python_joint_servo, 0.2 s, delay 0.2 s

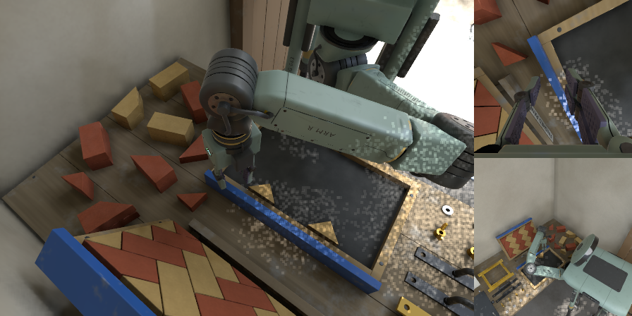R joints -44 106 65 112 64 106 52, 612 -108 949, -1 0 -100, -80 60 0, 39. Torso joints 547. Base. Camera 860 20 1454, -48 -23 -84, -42 91 -1
arm.servo_j([-0.770, 1.859, 1.132, 1.947, 1.117, 1.847, 0.907])
arm.gripper.move(0.039)
torso.move(0.547)
base.move(0.000, 0.000, 0.000)

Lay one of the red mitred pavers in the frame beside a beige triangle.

arm.servo_j([-0.436, 1.886, 1.268, 1.637, 1.222, 1.833, 1.509])
torso.move(0.548)
